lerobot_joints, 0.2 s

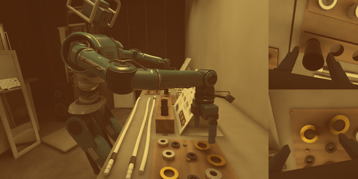R joints 69 43 -76 74 -104 84 18, 546 -295 78, 1 0 -100, 20 -98 0, 110. L joints 76 75 -92 90 -93 75 16, 431 463 91, 0 -1 -100, 0 -100 1, 62. Torso joints 415. Base. Camera 394 -874 388, -18 96 -23, 98 16 -7
{"right_j1.pos": 68.7, "right_j2.pos": 42.9, "right_j3.pos": -76.2, "right_j4.pos": 73.5, "right_j5.pos": -104.5, "right_j6.pos": 84.2, "right_j7.pos": 17.7, "right_grip.pos": 100, "left_j1.pos": 76.3, "left_j2.pos": 74.9, "left_j3.pos": -91.7, "left_j4.pos": 89.8, "left_j5.pos": -93.2, "left_j6.pos": 75.0, "left_j7.pos": 15.6, "left_grip.pos": 56, "t1.pos": 415.2, "forward.pos": 0.0, "left.pos": 0.0, "turn_left.pos": 0.0}

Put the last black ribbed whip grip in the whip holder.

{"right_j1.pos": 68.7, "right_j2.pos": 42.9, "right_j3.pos": -76.2, "right_j4.pos": 73.5, "right_j5.pos": -104.5, "right_j6.pos": 84.2, "right_j7.pos": 17.7, "right_grip.pos": 100, "left_j1.pos": 76.0, "left_j2.pos": 74.9, "left_j3.pos": -91.8, "left_j4.pos": 89.9, "left_j5.pos": -93.3, "left_j6.pos": 74.5, "left_j7.pos": 15.7, "left_grip.pos": 56, "t1.pos": 415.2, "forward.pos": 0.0, "left.pos": 0.0, "turn_left.pos": 0.0}
